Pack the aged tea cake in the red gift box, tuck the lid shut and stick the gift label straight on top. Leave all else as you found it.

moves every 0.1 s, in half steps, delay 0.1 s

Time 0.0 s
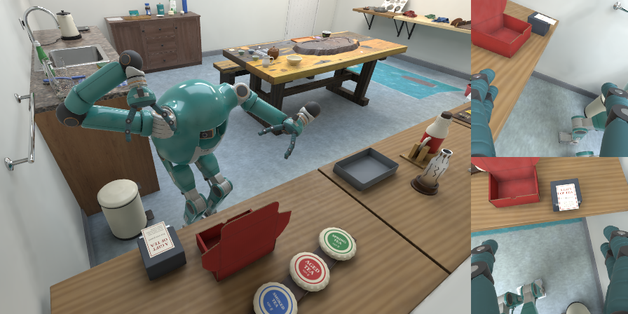C538 R433618431527580446410501456126t500425646i512574647m488574647e356615454 L542655470426538444434477572126t500575645i512426647m488426647e577685554

hold
R500496500 L500496500
R500486502e498486502 L500484500e503480507
R498472502e495472503 L500470500e505460511
R498460502498500500500e495460503 L500458502498500498500e503450510
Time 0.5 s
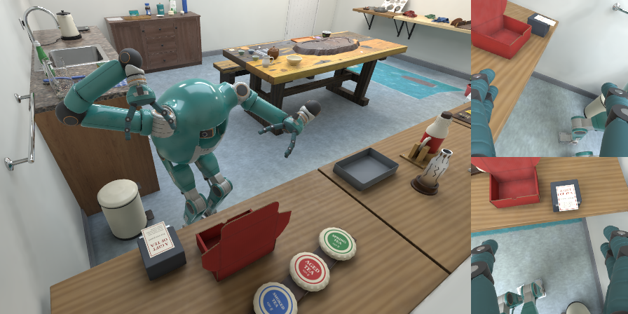C538 R433616431527580446410501456126t500425646i512574647m488574647e356614454 L542652470426538444434477572126t500575645i512426647m488426647e577683555

R500450502e498454500 L500450502e501444506
R500446502e500450500 L500446500e501442506
R500454500500500498500e498454502 L500452500e499446506
R498456500e495456503 L498454500500500500500e497448508
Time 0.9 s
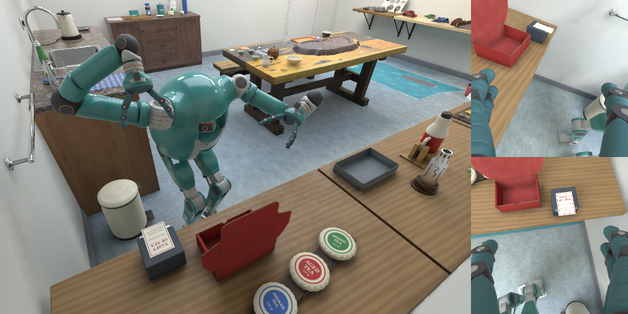C538 R432605432528579445410501456126t500425646i512574647m488574647e356604454 L542641470427539444434478572126t500575645i512426647m488426647e578670556

R498456502e493454505 L498454502e495448507
R500456502e493452505 L500456502e493448509
R500458502498500500500e493452507 L500458500e493448509
R500460502e491452507 L500460500498500500500e491450509
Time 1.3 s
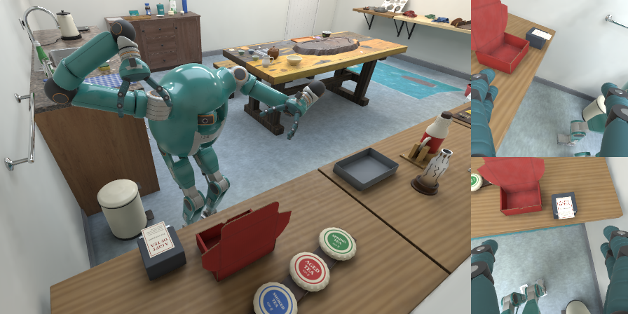C538 R432595432528579445410502456126t500425646i512574647m488574647e355594455 L542631470426538444434478572126t500575645i512426647m488426647e577659558

R498460500e491450507 L500460500e488448510
R500460500e489448508 L500460500e486444510
R500460500e489446508 L500462500e484444510
R502464498e489446508 L500468500502500500500e482446512
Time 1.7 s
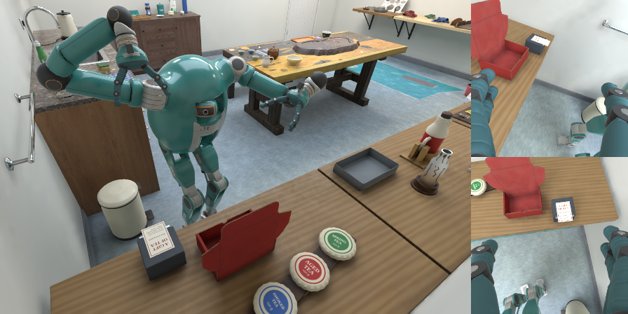C538 R432586432528578445410501456126t500425646i512574647m488574647e353583457 L542621470426538444434479572126t500575645i512426647m488426647e575647560

R505474497502500500500e489446508 L500478500e478450513
R505488495502500502500e491458507 L502494498504500501500e480466511
R507502495502500502500e498480502 L505508497504498503500e491488507
R505506495e502496498
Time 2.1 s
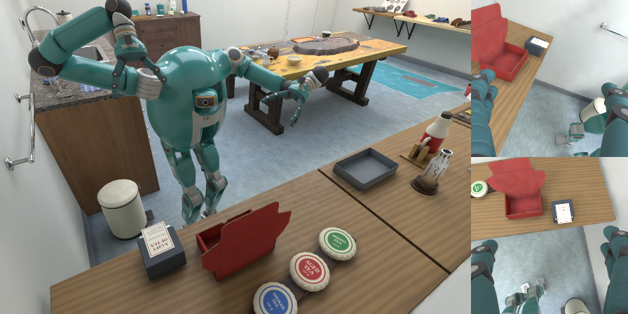C538 R432581432527579446410501456126t500425646i512574647m488574647e350571459 L542618470426538445434477572126t500575645i512426647m488426647e570636562

Re502502502 L500500500500500500500
hold
hold
L500494500 B501500498
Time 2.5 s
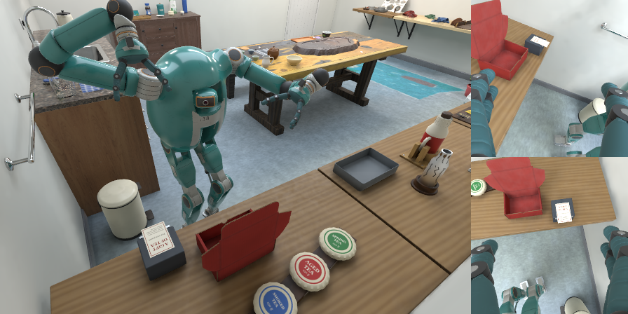C538 R433582431527580446410501456126t500425646i512574647m488574647e351571458 L542619470426538445434476571126t500575645i512426647m488426647e570637563

B507499489
B516497474
R503500496 B526495459
B534493446
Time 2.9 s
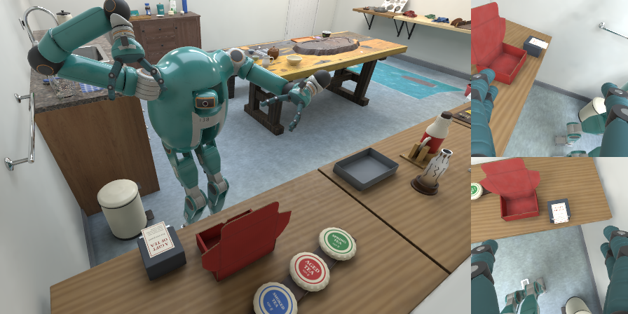C538 R429582429524579444408501461126t500425646i512574647m488574647e350571460 L541618462423538448438477575126t500575645i512426647m488426647e573637555

B539491437
B542490433
B542490433
B539491437
